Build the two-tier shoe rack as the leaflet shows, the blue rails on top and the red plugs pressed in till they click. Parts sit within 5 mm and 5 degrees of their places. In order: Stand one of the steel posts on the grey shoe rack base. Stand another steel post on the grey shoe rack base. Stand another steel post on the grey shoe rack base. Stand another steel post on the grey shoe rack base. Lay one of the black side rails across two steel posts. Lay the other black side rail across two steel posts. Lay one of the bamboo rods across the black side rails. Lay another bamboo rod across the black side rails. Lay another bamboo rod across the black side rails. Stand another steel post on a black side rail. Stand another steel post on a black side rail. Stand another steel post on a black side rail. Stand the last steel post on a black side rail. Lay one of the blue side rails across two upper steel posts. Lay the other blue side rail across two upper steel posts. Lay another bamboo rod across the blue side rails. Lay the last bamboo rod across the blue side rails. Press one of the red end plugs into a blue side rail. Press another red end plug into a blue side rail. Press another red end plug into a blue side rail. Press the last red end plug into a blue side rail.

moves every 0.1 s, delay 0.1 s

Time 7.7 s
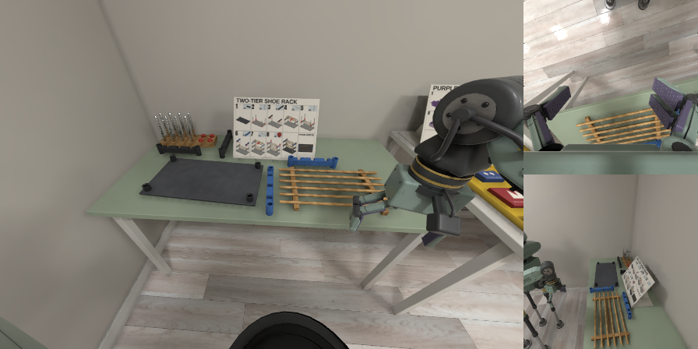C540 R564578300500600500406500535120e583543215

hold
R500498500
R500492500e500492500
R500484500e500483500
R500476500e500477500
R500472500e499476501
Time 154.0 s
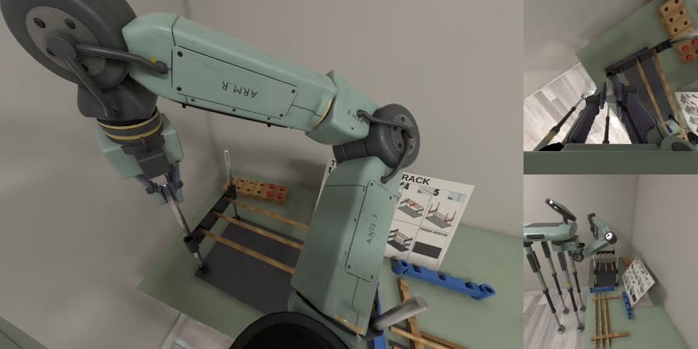C540 R456560309487598517578500562015e546535314

R499504500
R500502500
hold
hold
hold
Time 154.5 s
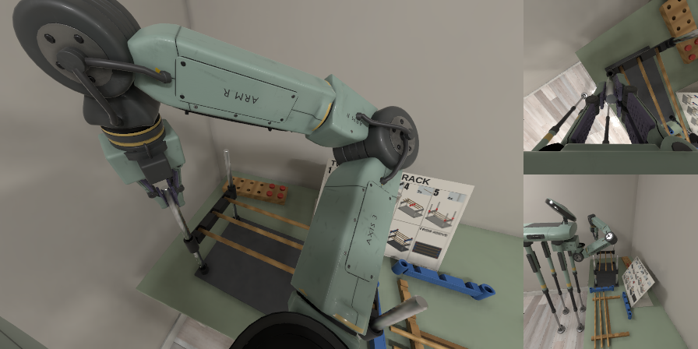C540 R456562309487598517578500563015e547536314

R496504505
R494509508
R495513507
R498514502500500500500
R500514500
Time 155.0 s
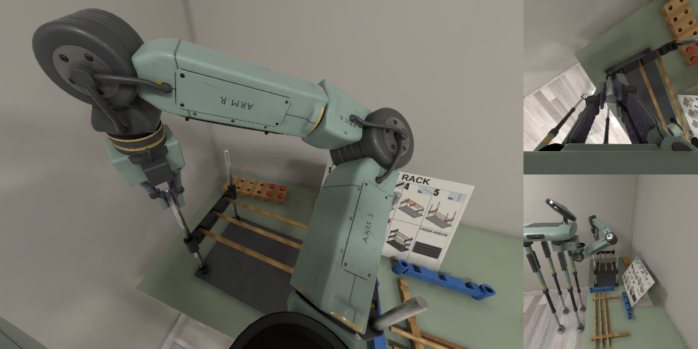C540 R454566312487598516578500563015e546537315

R501514500
R500515500
R500513500e501508504
R500508500
R500503500
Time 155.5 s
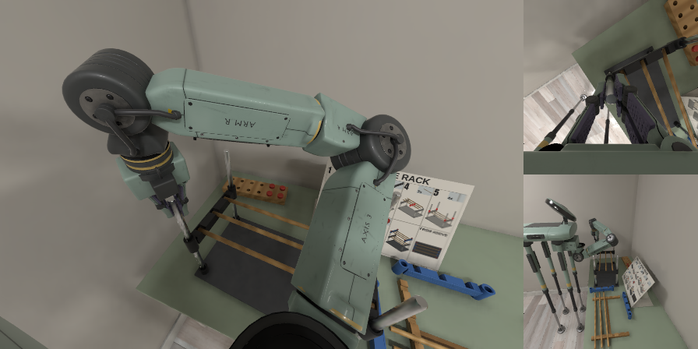C540 R454573312487598516578500563015e547540316

hold
hold
R500500500
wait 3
R500500500500500500521
hold
hold
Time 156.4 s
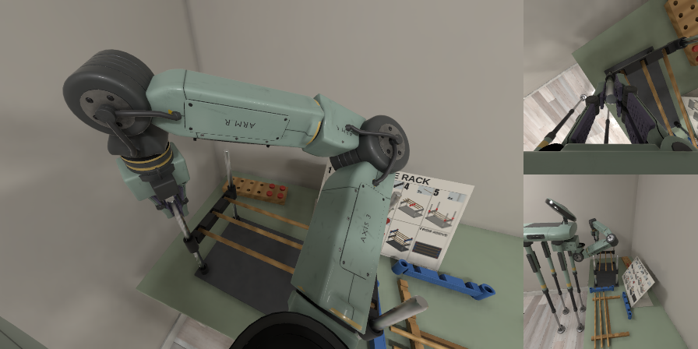C540 R454573311487598516578500563015e547541317

hold
hold
hold
R500496500
R500487500
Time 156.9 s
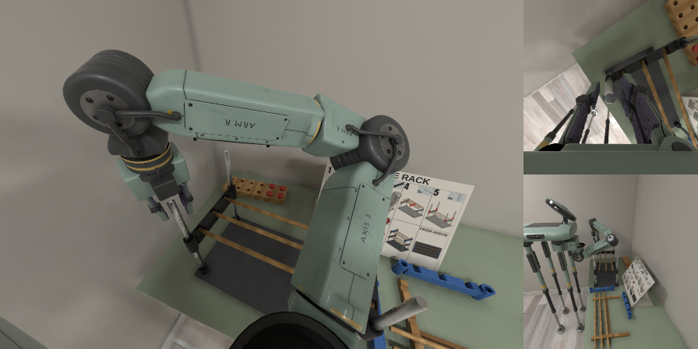C540 R454573311487598516578500563036e547541317

R500476500
R500465500
R500462500
R500470500
R500480500
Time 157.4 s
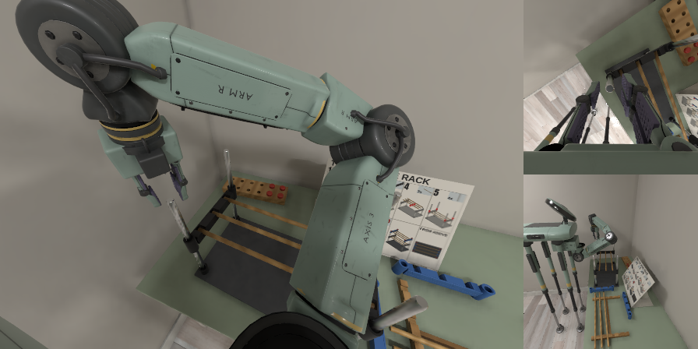C540 R454562311487598516578500563036e545535314

R500491500
hold
hold
hold
B496497500
B487491500
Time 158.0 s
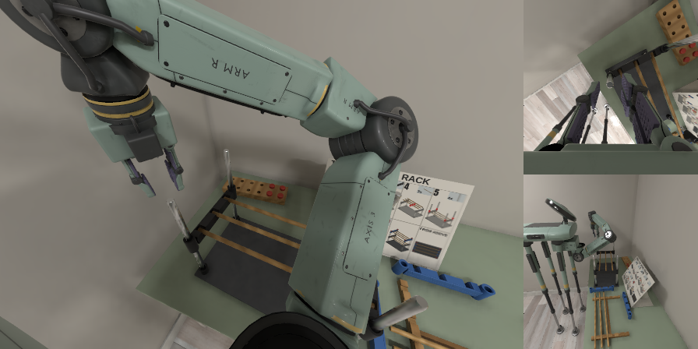C540 R454554311487598516578500563036e544532313

B476484500
B466477500
B458471500
B451467500
B448465500
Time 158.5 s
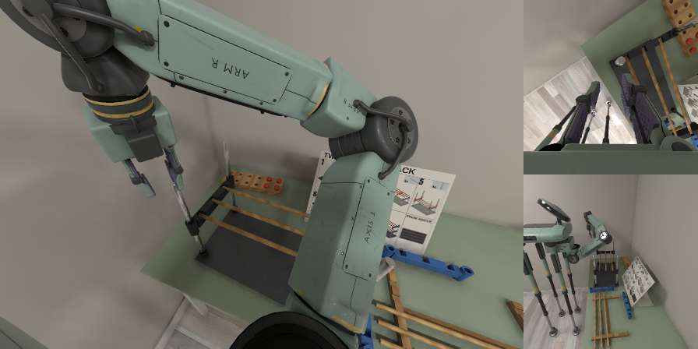C540 R454555311487598516578500563036e544532313

B445462501
B446463501
B448465500
B454469500
B462474500
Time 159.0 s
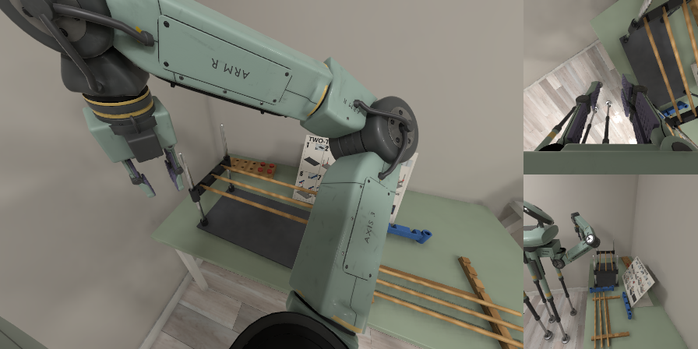C540 R454554311487598516578500563036e544532313

B471480500
B481487500
B491494500
hold
hold
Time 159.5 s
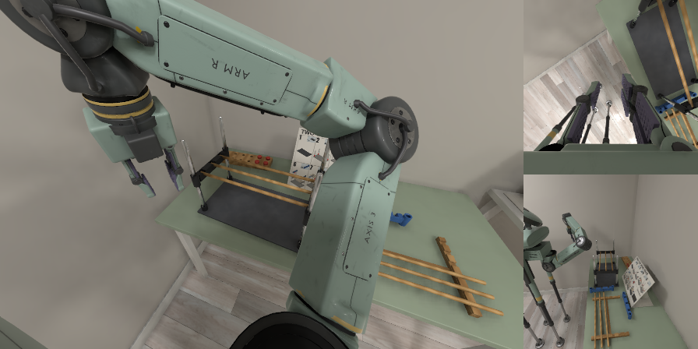C540 R454554311487598517578500563036e544532314

hold
hold
hold
hold
R510496497500499500506
